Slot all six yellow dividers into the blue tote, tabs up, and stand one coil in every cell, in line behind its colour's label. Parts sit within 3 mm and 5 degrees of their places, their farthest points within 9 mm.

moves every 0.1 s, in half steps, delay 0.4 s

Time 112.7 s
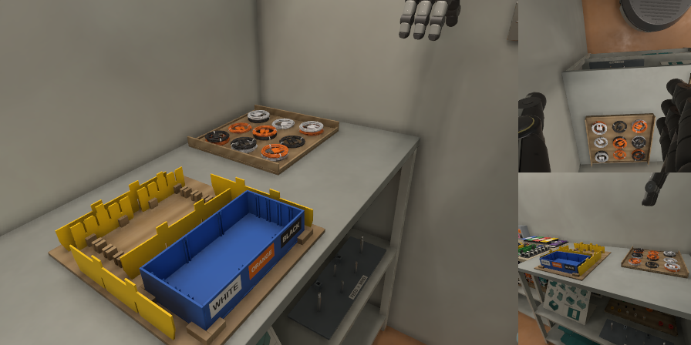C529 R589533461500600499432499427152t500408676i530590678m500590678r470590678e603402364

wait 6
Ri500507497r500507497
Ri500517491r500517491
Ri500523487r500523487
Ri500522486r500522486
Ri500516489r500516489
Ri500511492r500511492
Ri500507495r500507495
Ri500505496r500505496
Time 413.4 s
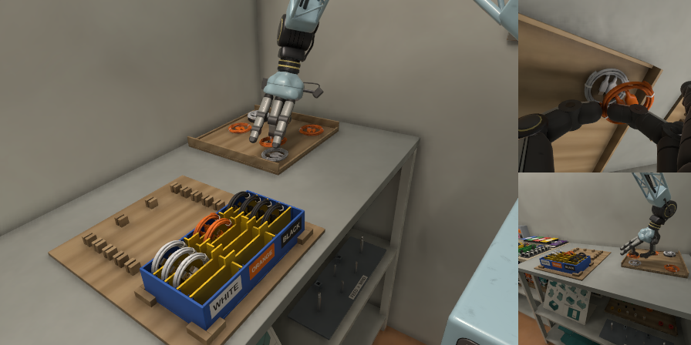C529 R500604482479593470465464413005t500484658i530603673m500513660r470608670e542470415

R507482444472528488500i500496502r500495503
R507484441472528488500
R506486439472528491500r500498501
R508488432472528491500r500499501e498486489
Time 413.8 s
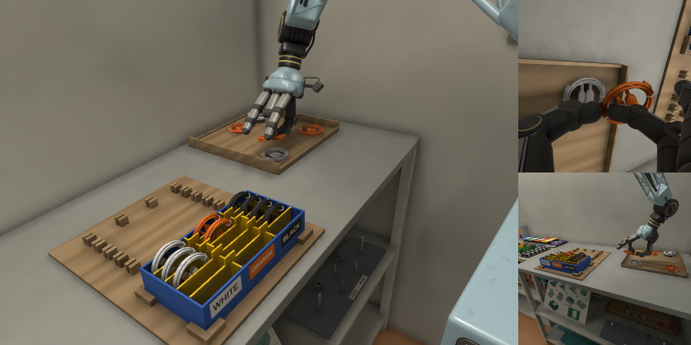C529 R501600474478588458446453430005t500484658i530598675m500513660r470607670e542469414

R509490431472528491500r500498501
R506492429474528489500r500499500
R509494428474528489500r500502498
R510494426472528491500r500500499
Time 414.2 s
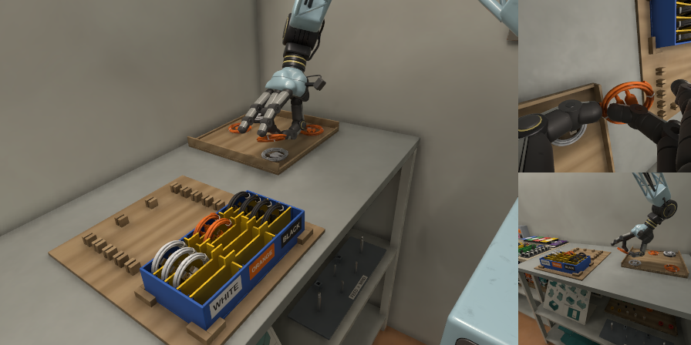C529 R503597461475581447430447452005t500484658i530595677m500513660r470604673e542466412

R507496427472528491500r500497502
R507500427474528489500r500494503
R508502425474528489500e500490490
R507502427472528491500e498492492
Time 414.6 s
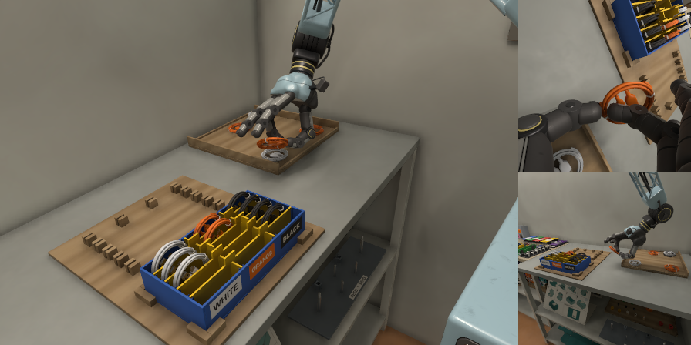C529 R504595446469572438419446477005t500484658i530594677m500513660r470603672e543462409

R507504430472528491500r500498501
R507506434474528489500
R507508434474528489500
R505510437472528491500
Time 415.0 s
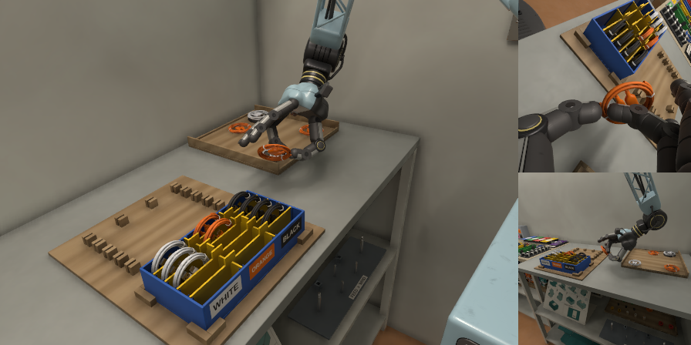C529 R505595431461563433413451504005t500484658i530594677m500513660r470597675e543459407

R505514440472530491500
R504514445474528489500
R501516450474528489500
R499518456474528489500e495518514
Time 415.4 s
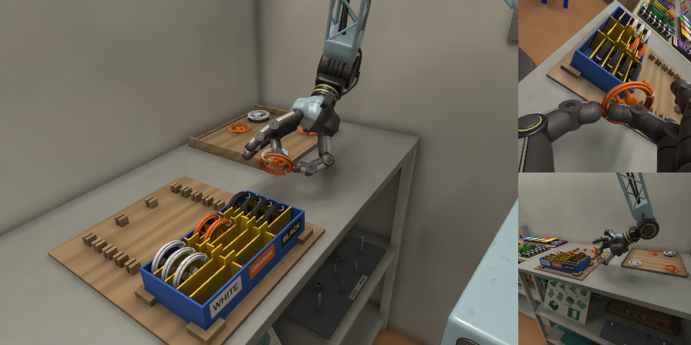C529 R506596417452554431413460530005t500484658i530594677m500513660r470596676e544459407

R499522463474528489500
R500522466475528490500
R499524470477526491500
R499524477480522494500
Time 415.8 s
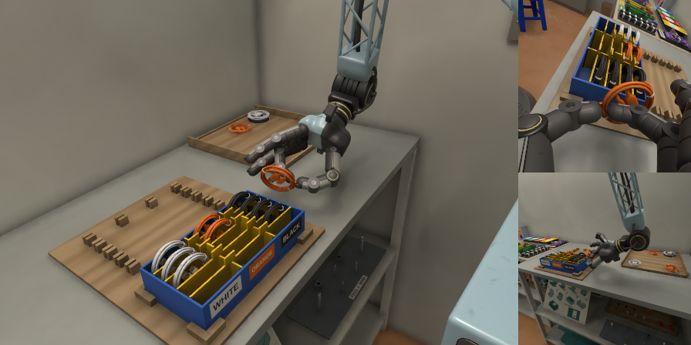C529 R506600407441545433419475554005t500484658i530594677m500513660r470596676e545461409

R499524484486514495500
R498522492
R501514498
hold
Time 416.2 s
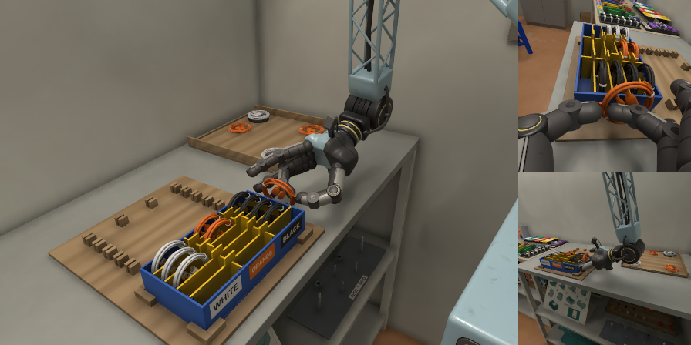C529 R506604401432539437430490570005t500484658i530594677m500513660r470596676e545466413

hold
hold
R500502500
hold
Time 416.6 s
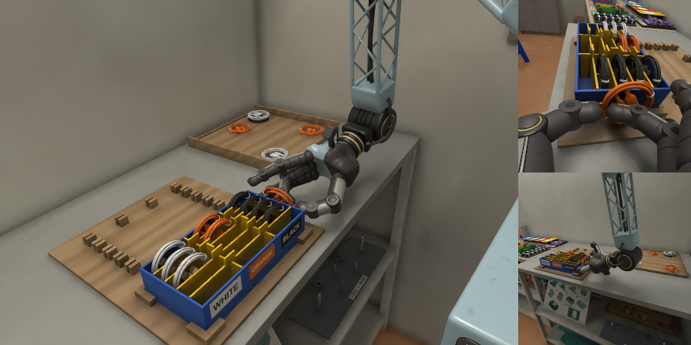C529 R506607400431538438431493572005t500484658i530594677m500513660r470596676e545469416

R500504500
R500506500
R500508500
R500508500t500505498m500491496r500499500
Rt500502499m500497499r500499500
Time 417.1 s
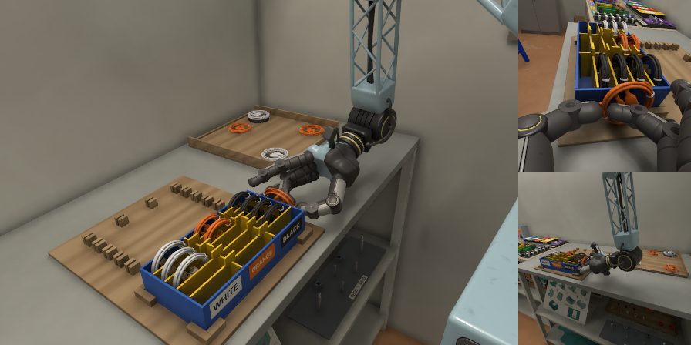C529 R506608400431538438431493572005t500484658i530594677m500513660r470596676e545469416

Rt500499500m500501500r500501500
R500502500r500501500
Rt500499500m500502500
Rt500498500i500502499r500501499
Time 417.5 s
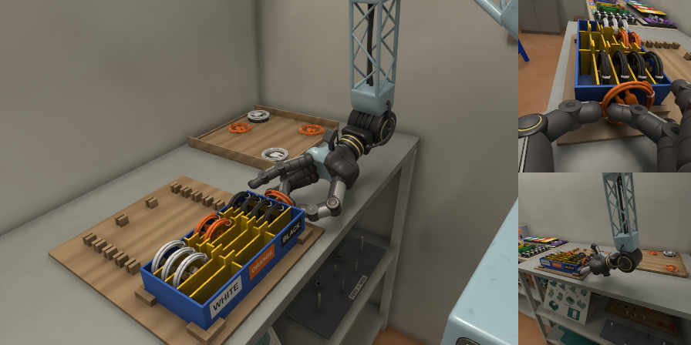C529 R506609400431538438431493572005t500484658i530594677m500513660r470595676e545470417

Ri500506497r500505497
R501500498t500497500i500517491m500502500r500515491
R506500499t500498500i500517490m500502500r500518489
R508500506503500499500i500516490m500502500r500518488
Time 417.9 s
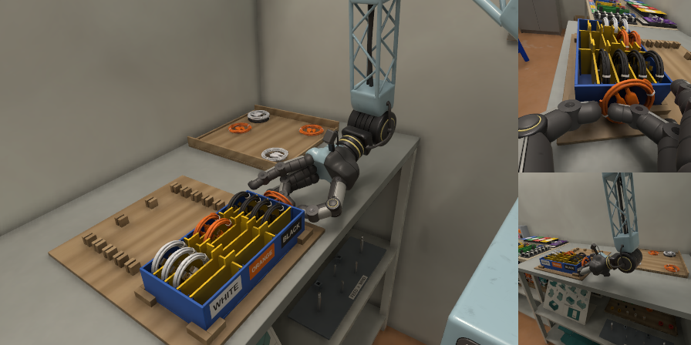C529 R506609400431538438431493572008t500483658i530595677m500514660r470596676e544470417

R512498514504498501500i500514490r500514490
R510494517508492503500i500512491r500510492e497494493
R509490516512486504500i500508493r500506495
R503486514519478504500
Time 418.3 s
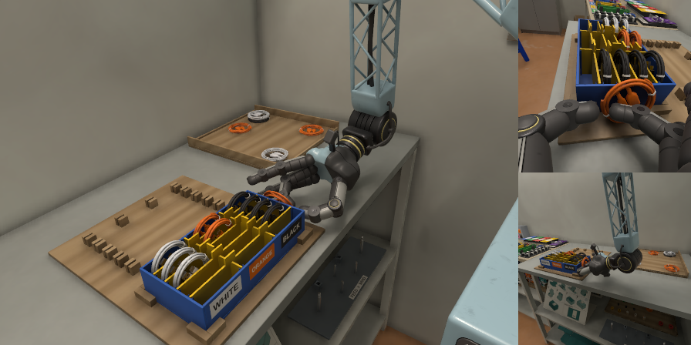C529 R507609400431538438431492572012t500481658i530612667m500516660r470614666e545470417

R500482510524474504500i500502498r500502498
R498480506527470504500i500505496
R497480505528470505500
R494480505528470505500i500503497
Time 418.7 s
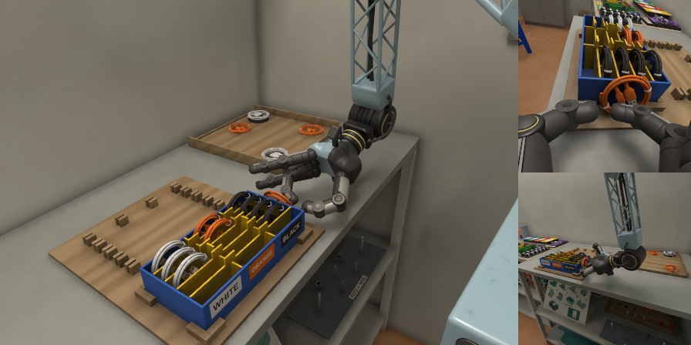C529 R508608403436542436425485565012t500481658i530622660m500517660r470623658e544468414

R492480504527472507500
R491480503527472507500
R490480500528470505500e485462455
R487480501528470505500e484462453
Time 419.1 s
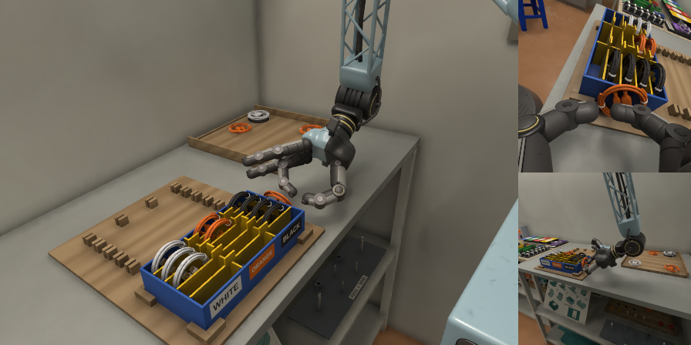C529 R508604405448553433415471544012t500481658i530625656m500517660r470625657e542460407

R486482500528470505500e487464452
R487482501528472505500
R488480499528472505500
R487482498528470505500
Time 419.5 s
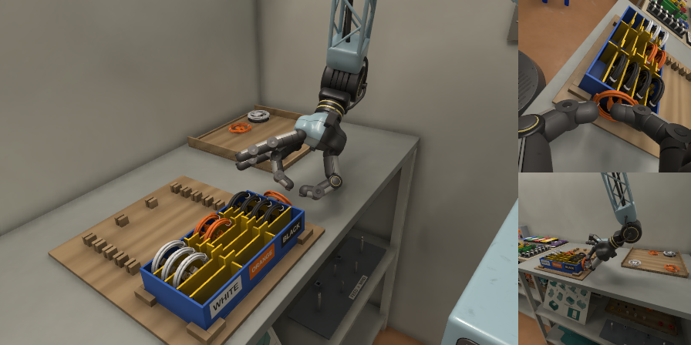C529 R506600405459563435410461519012t500481658i530625657m500517660r470625657e540453399

R485484497527470507500
R485486497527470507500
R486486495528472505500
R486486495528472505500
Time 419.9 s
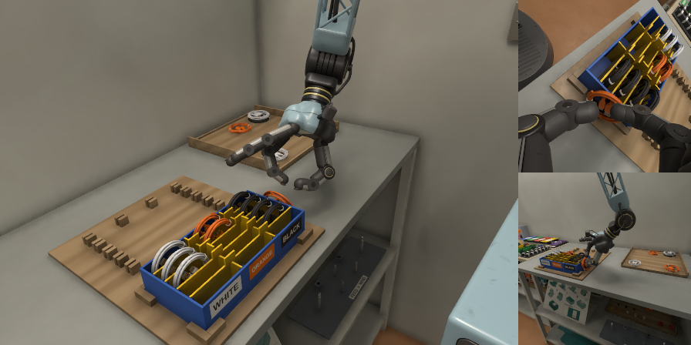C529 R504597405469574441410456493013t500481658i530625657m500517660r470625657e540445389

R486488495528472505500
R487490494528470505500
R487492494528470505500
R489494492528472505500
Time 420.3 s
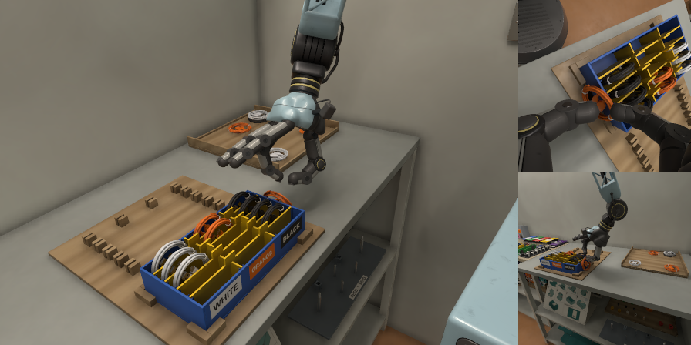C529 R501594405476584450417456466013t500481658i530625657m500517660r470625657e540439380

R492494494527472507500e505476457
R495496494527472507500
R493496495525474505500
R495498494519480504500
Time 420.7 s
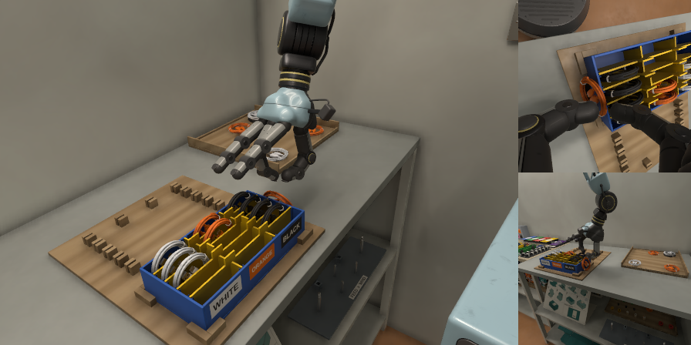C529 R499593404482591463428462442013t500481658i530625657m500517660r470625657e542434372

R497498498513488502500
hold
hold
R500500500500500500500
